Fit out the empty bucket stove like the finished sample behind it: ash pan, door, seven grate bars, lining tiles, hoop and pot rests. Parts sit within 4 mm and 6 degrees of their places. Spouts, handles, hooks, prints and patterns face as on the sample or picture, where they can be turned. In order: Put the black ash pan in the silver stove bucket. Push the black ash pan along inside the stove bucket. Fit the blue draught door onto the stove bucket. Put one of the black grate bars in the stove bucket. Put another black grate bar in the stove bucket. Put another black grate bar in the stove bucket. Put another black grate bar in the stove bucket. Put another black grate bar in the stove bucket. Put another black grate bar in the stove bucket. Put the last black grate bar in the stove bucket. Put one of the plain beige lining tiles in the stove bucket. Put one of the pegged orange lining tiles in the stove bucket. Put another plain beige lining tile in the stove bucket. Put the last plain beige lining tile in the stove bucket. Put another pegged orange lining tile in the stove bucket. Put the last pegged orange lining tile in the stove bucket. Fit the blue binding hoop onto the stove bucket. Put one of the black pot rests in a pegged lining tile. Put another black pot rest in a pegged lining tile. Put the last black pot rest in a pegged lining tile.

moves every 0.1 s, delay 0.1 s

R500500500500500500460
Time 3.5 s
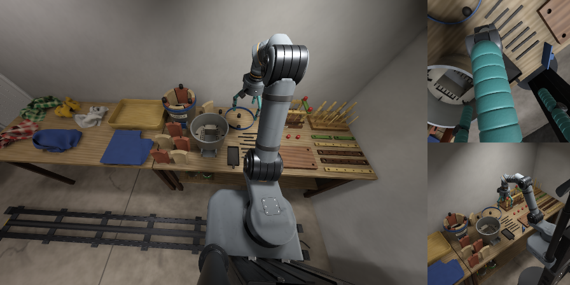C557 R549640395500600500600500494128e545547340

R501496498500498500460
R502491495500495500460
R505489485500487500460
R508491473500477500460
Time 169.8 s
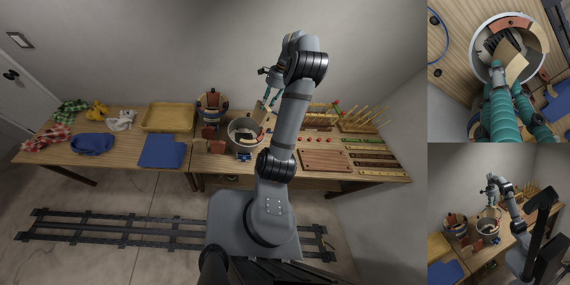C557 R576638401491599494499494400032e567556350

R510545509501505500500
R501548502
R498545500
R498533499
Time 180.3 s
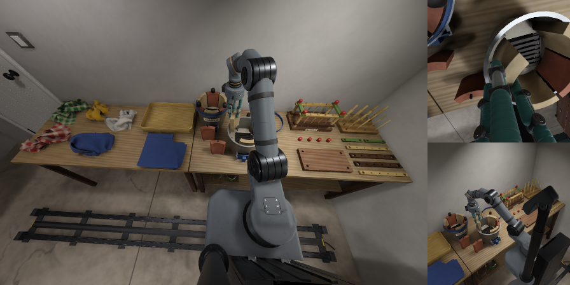C557 R533661406508599494589496545032e537563358

R500508499
hold
R500498499
hold
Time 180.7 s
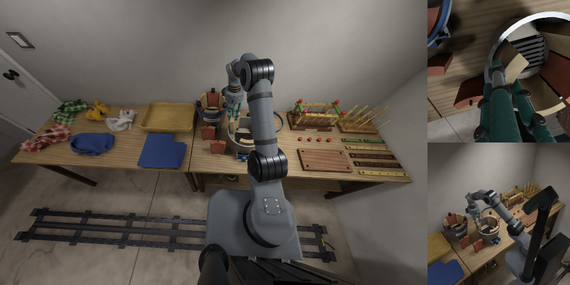C557 R533664406508599494589496545032e537564359

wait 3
R500498499
hold
hold
R498503501
R498509503499499499500
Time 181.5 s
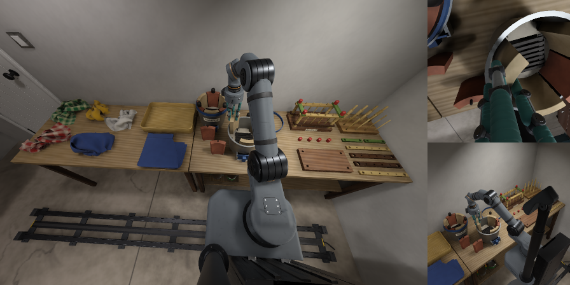C557 R533664406508599494589496544032e536565359

R499514502
R501517500
R502515498
R502513497
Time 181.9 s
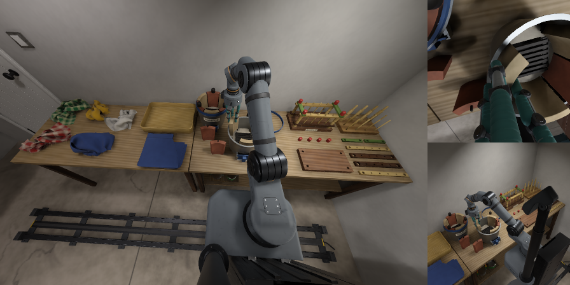C557 R533670407509599493589495545032e536568361

R501509499
R501506499
hold
hold
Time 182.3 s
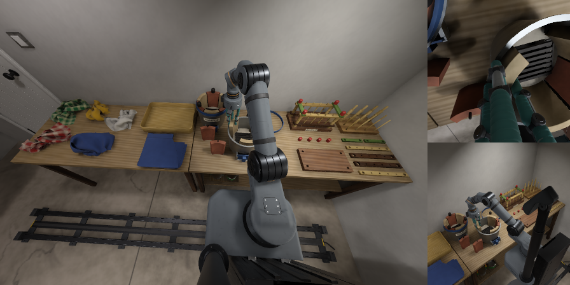C557 R533675406509599493589495545032e536570362

hold
R501499500
R501500500500500500511
hold
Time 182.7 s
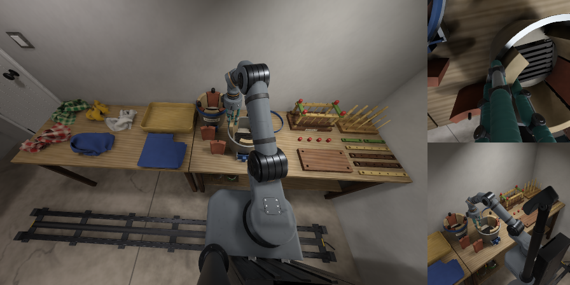C557 R533675407508599493589495545033e536570363

hold
hold
R500499500
R499494500
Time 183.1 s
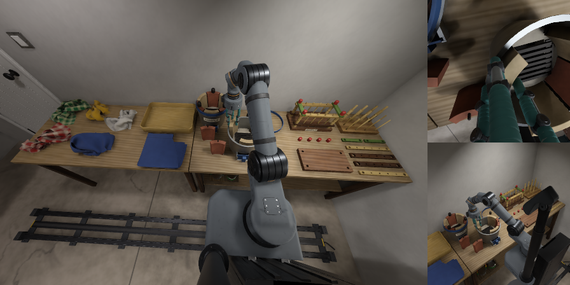C557 R534675407509599493589495545043e536570363

R498486500
R495473501500502500500
R489465501500506500500
R476472502500516500500
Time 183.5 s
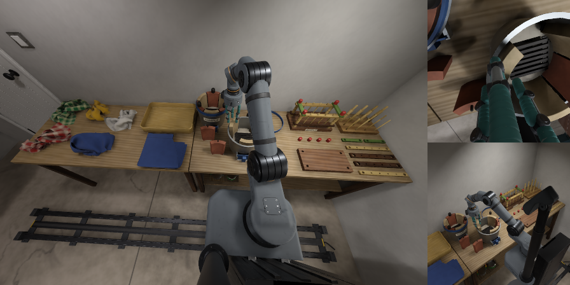C557 R531665407508599493591496542043e535566360

R462485503500525500506
R455497505500530500500
R454504505500531500500
R455507504500531500500
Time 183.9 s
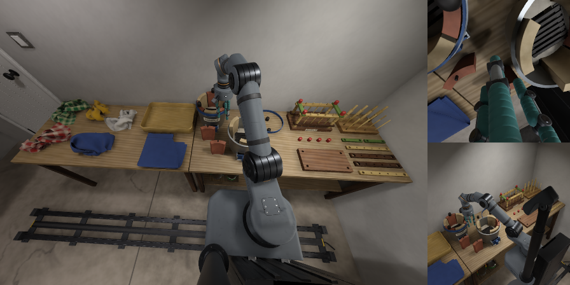C557 R514661409505599491600495501049e525571362

R455509504500531500500
R458517504500529500500
R463527504500525500500
R475536503500517500500
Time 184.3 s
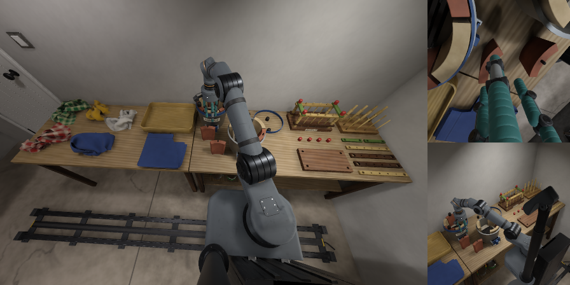C557 R496669410501599488591494459049e514583365

R487539502500509500500
R496531502
R499520502501501501500
R500509501
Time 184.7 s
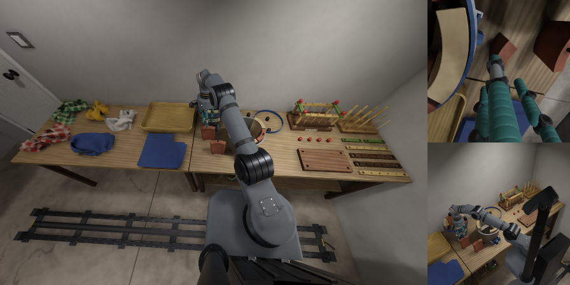C557 R492682411501599488587494451049e511592367

hold
hold
hold
hold
hold
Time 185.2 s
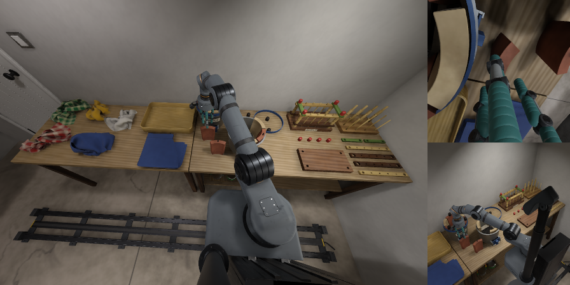C557 R492683411500599488587494451049e511591367

R500501501
hold
hold
hold
R501508500
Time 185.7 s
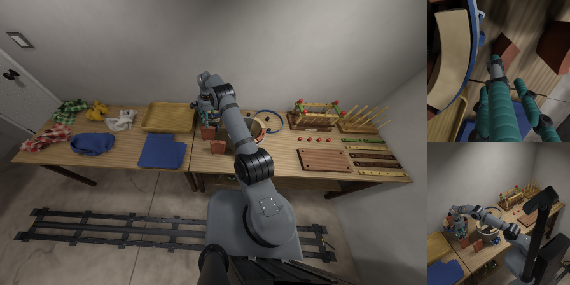C557 R492683411500599488587494451049e511592367

R502516500
R502520499
R501518499
R500514498
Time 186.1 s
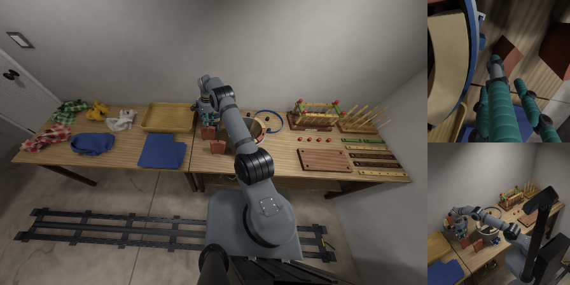C557 R493690411500599488587494451049e511596368

R500511499
R500507500
hold
hold
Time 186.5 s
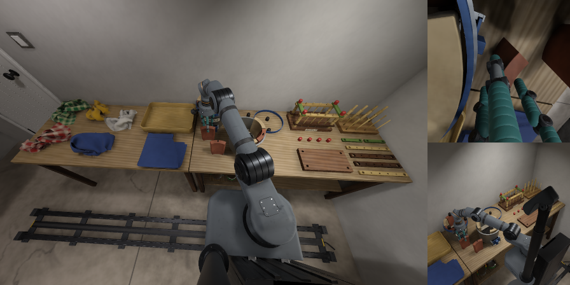C557 R493694411500599488587494451049e511597368

hold
R500500500500500500460
R500500500500500500460
R500500500500500500460
R500500500500500500460
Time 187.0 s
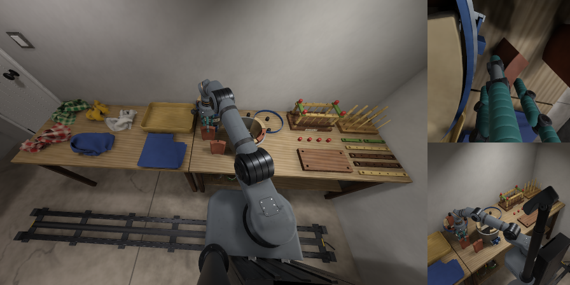C557 R493694411500599488587494451040e511597368

R500500500500500500464
hold
hold
hold
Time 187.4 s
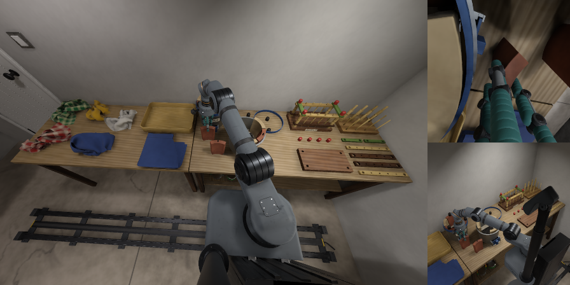C557 R493694411500599488587494451032e511597368

R500498500
R500494500
R500487500
R500481500
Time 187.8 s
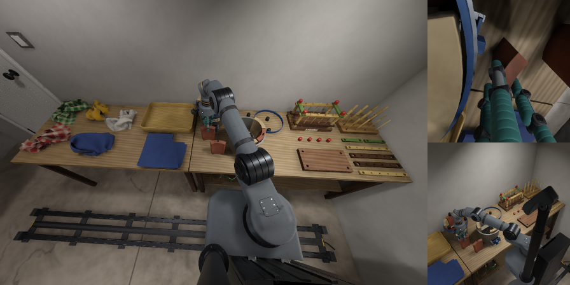C557 R493693410500599489587494451032e511596368

R500482500
R500490499
hold
hold
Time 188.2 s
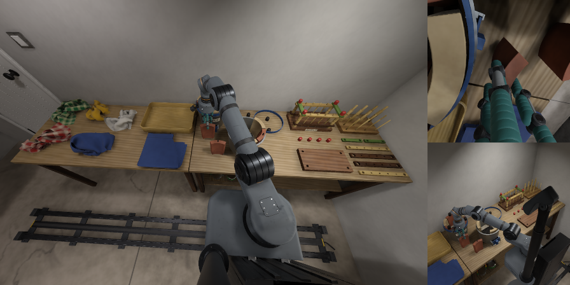C557 R493687411500599489587494451032e511593367

hold
hold
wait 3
R500491498
R500481498
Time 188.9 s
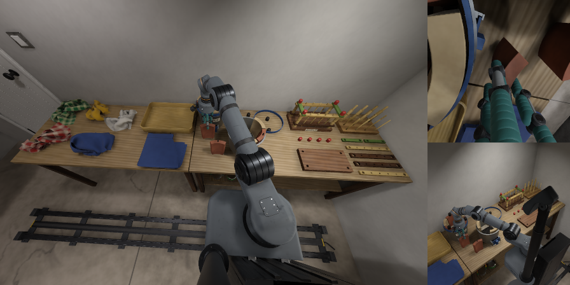C557 R493687410500599489587494451032e511592367

R501467499
R502455499
R503447498500497500500
R505446495500492500500
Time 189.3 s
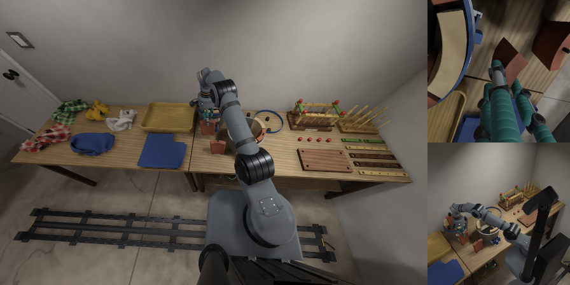C557 R493672410500599489587494452032e513582364

R509448492501486501500
R513452489501481501500
R516460487501477501500
R517468486501476501500
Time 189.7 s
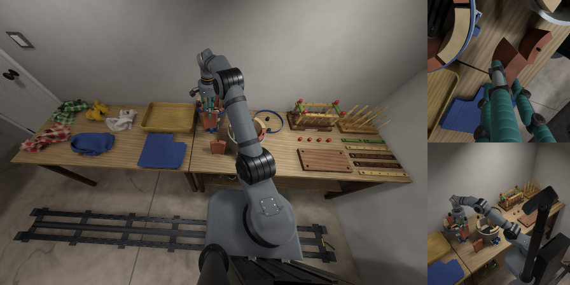C557 R497651407501600491596496473032e517567357

R517476486500475501500
R517481485500474500500
R517485486500474500500
R517487486500474500500
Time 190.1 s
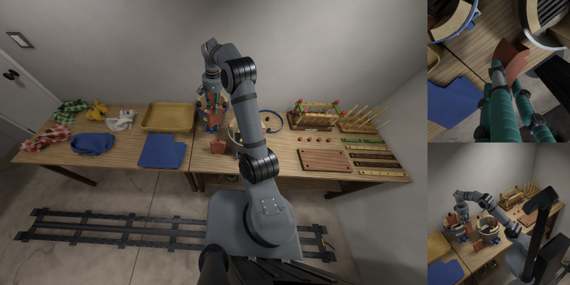C557 R505641401503600494599497511032e523557350

R517489486500474500500
R517491486500474500500
R518492485500475499500
R517493485500475499500
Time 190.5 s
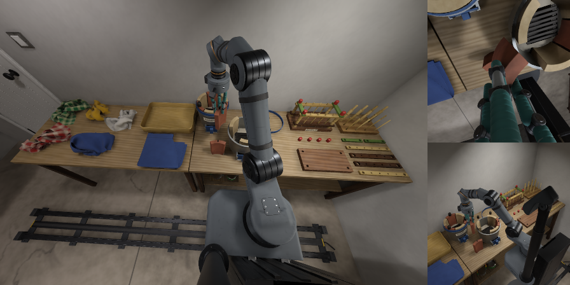C557 R512638395505600497587497549032e529550342

R517493486500475499500
R517493486499475499500
R517493486499475499500
R517493486500474498500
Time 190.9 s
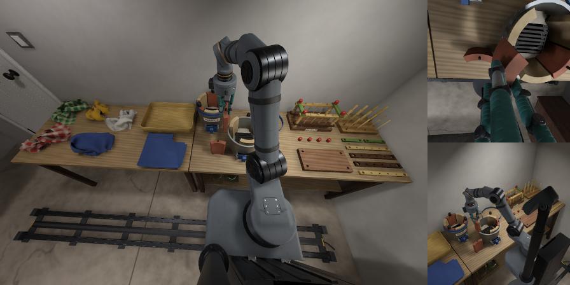C557 R519635389507600499563496578032e535545335

R517495486500474498500
R517498486499475498500
R517506487499476498500
R516515488499477498500
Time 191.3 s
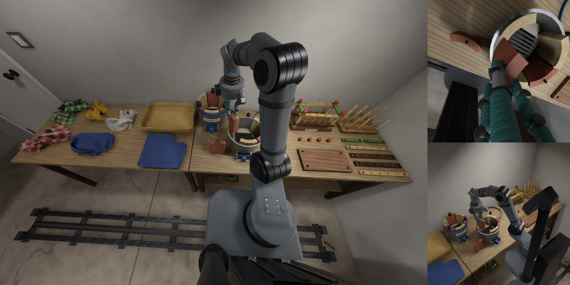C557 R527635383509600503528495596032e540541328

R511530491499483498500
R506542494499490498500
R503548497499495499500
R500545499
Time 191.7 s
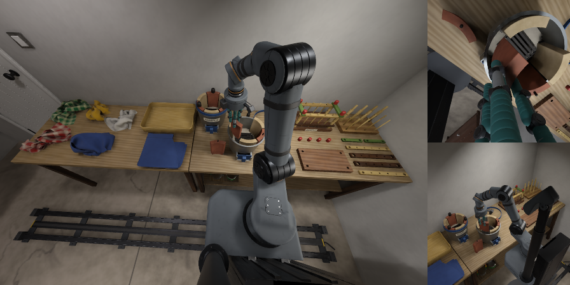C557 R531650380510599504506495600032e540544333

R500533499
R500520499
R500508499
hold
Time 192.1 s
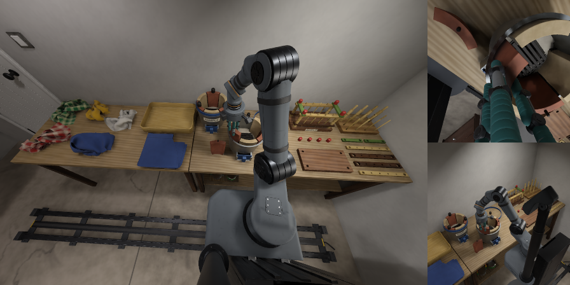C557 R531664379510599504505496600032e539548339

hold
hold
hold
R499503500
R498508501501501499500
